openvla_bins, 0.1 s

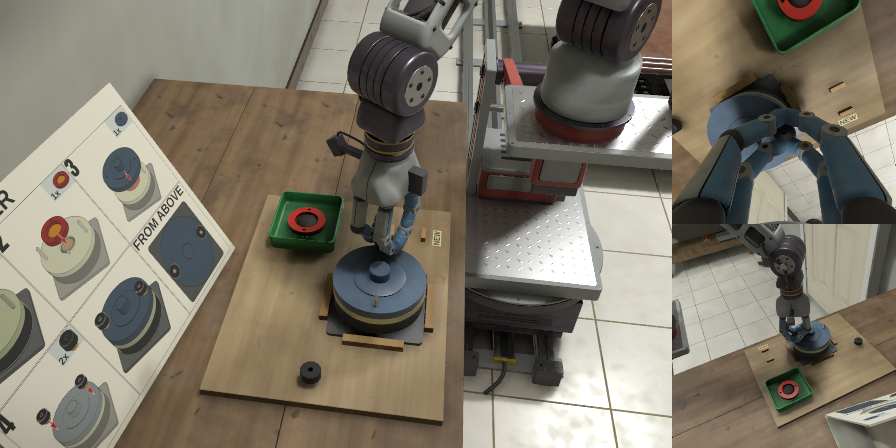R 66 19 913, 1 74 67, 58 -55 60, 0, tips 19 -3 145, 18 5 146, -18 6 146, -18 -2 144. Base. Camera 720, 0 -74 -67

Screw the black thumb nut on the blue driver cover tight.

128 128 128 128 127 127 0 128 124 133 128 131 136 128 131 136 128 124 135 128 128 128
